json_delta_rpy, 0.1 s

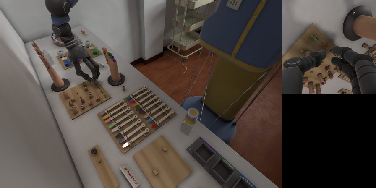R 789 -322 841, -12 37 -92, -72 61 33, 11, tips 0 -18 177, 15 16 178, -15 16 178. Base. Camera 853 332 1365, -32 -58 -75, -85 53 -5

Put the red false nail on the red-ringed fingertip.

{"arm": {"position": {"x": 0.4, "y": 0.1, "z": -3.8}}}
